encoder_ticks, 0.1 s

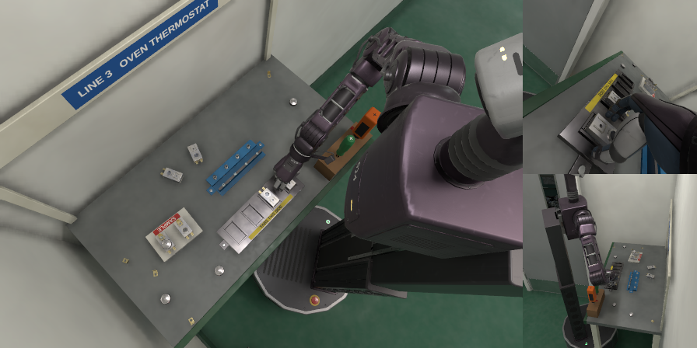R joints -5 54 -61 106 24 -19 -2, 209 -137 852, -1 0 -100, 49 87 0, 50, tips 12 8 105, 20 70 105, 6 72 105, -8 34 51, -18 33 46. Torso joints 891. Base. Camera 275 194 1824, 1 -32 -95, -97 -23 6
1989,2658,1350,3251,2320,1827,2021,50,12,8,105,20,70,105,6,72,105,-8,34,51,-18,33,46,891,0,0,2048

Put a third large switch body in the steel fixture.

1989,2658,1350,3251,2320,1827,2021,48,12,9,105,20,70,105,6,69,105,-8,34,53,-17,32,49,891,0,0,2048
